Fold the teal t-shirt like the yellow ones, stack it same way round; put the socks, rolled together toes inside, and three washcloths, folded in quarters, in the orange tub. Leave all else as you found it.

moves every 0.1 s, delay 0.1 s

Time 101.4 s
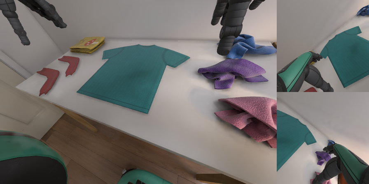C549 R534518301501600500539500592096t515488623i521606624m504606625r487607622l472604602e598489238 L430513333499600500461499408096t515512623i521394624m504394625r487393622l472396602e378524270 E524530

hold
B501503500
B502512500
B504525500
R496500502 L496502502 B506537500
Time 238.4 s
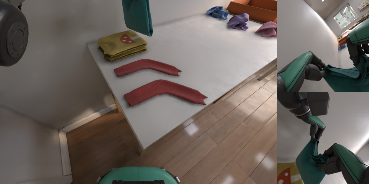C554 R499515375507585553511447584003t513534625i522553626m501551627r487547622l472549610e567488283 L487506402542581540442558443000t516463626i522447626m501449626r488453622l472451609e443511293 E500532

R496510498 L504508499499500502500e507497500
R497512498498500500500 L499509501e495512505
R497511499499500500500 L498507501e490516506
R498509499 L498506500500500500500e488518504
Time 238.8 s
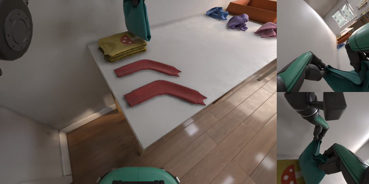C554 R497521375507587549512450586003t514534625i522553626m501551627r487547622l472549610e564490284 L488511403540583538440556442000t516463626i522447626m501449626r488453622l472451609e448508292 E500532

R499508498 L499506498
R500507499 L499507500
hold
hold
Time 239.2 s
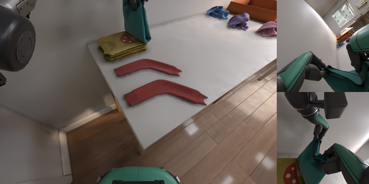C554 R497523374507587549513450586003t514534625i522553626m501551627r487547622l472549610e564491284 L488513402540583538440555442000t516463626i522447626m501449626r488453622l472451609e443514293 E500532

hold
hold
hold
hold
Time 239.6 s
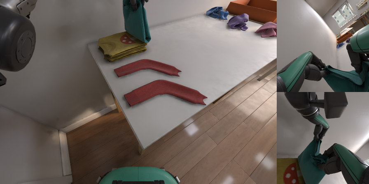C554 R497523375507587550513450586003t514534625i522553626m501551627r487547622l472549610e564491285 L488513402540583538440555442000t516463626i522447626m501449626r488453622l472451609e443514294 E500532

L500499499
hold
hold
hold
R499500498 L497499498
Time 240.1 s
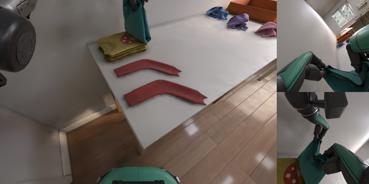C554 R497523375507587549513450586003t514534625i522553626m501551627r487547622l472549610e564491285 L488513402540583538440555442000t516463626i522447626m501449626r488453622l472451609e443514294 E500532

R497500497500500500500 L494500496501500499500
R495500497 L491501495
R495500497501500500500 L490502494
R496500496 L490502493501500499500
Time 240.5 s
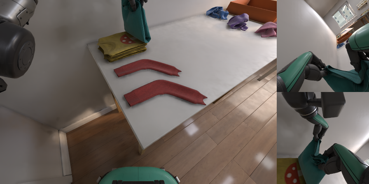C554 R495523374507586550512450586003t514534625i522553626m501551627r487547622l472549610e563491285 L486513401541583539440556443000t516463626i522447626m501449626r488453622l472451609e438519294 E500532

R495501496501500500500 L490503493
R494501496 L489503493501500499500
R494502496501499499500 L489504492
R494502495 L488505492501501499500
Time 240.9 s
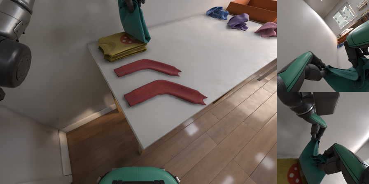C554 R493524373507586551512448585003t514534625i522553626m501551627r487547622l472549610e562491285 L482514399541582540441557443000t516463626i522447626m501449626r488453622l472451609e431525293 E500532

R494502495501500500500 L488505492
R493502495501500500500 L488505492501500499500
R493503495502500500500 L488505492501500498500
R493504495e495498499 L487506492
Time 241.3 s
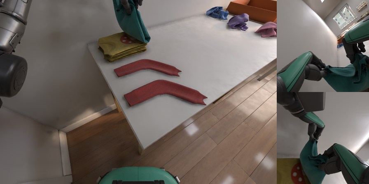C554 R490525371507585553511447584003t513534625i522553626m501551627r487547622l472549610e561491285 L476517395542581542442559445000t516463626i522447626m501449626r488453622l472451609e424532292 E500532

R493504495501500500500 L487507492501501499500
R492503495501499499500 L488507492501501499500
R493504495502499499500 L488508492501500499500
R493506495 L488508492
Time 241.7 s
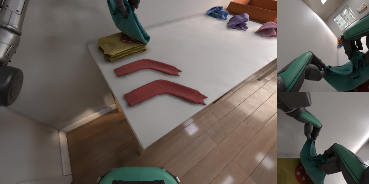C554 R488526369507584554511445583003t513534625i522553626m501551627r487547622l472549610e559491285 L471520392544579542442561446000t516463626i522447626m501449626r488453622l472451609e419537289 E500532

R492507494501500500500 L488509492501500499500
R491508494502500500500 L487510492
R491509494 L487511492500500499500
R492509494502500500500 L488512493500500499500
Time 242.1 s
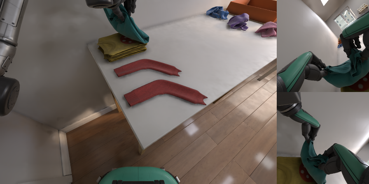C554 R484530367507582557510443581003t513534625i522553626m501551627r487547622l472549610e556492286 L465524389545578544444563447000t516463626i522447626m501449626r488453622l472451609e413543285 E500532

R492510494 L489512493501501499500
R492511494501499500500 L489512493
R492511495502499500500e491500500 L489513494501500499500
R493511495e492502501 L491513494
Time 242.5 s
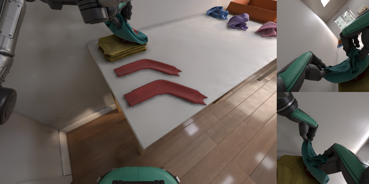C554 R480534364507581559510441580003t513534625i522553626m501551627r487547622l472549610e554493287 L460529386546577544444564447000t516463626i522447626m501449626r488453622l472451609e409548282 E500532

R493510495502500499500e493505502 L491513494
R494511495e493505502 L492513495501500499500
R494511496502499500500e494503501 L493513496
R495509496 L494511496501500499500
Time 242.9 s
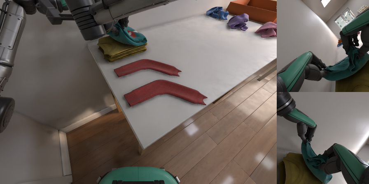C554 R477539362507579561509439579003t513534625i522553626m501551627r487547622l472549610e551495287 L457535384547575545445566448000t516463626i522447626m501449626r488453622l472451609e406553278 E500532

R496510496502500500500 L494513495501500499500
R496510496502500500500 L495513496
R496510497 L495512497501500499500
R497509497502500500500 L496511497
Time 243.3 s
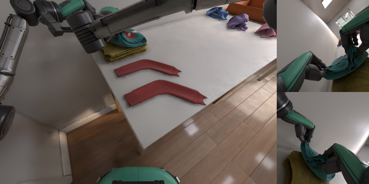C554 R475544361507577563508436577003t513534625i522553626m501551627r487547622l472549610e549497288 L454541382548574547446567449000t516463626i522447626m501449626r488453622l472451609e405557275 E500532

R497508497502499499500 L496511497501500499500
R497508497502499499500 L497510498
R497508498e499508504 L498511498
R498507498501500500500e499512504 L498509498501500499500
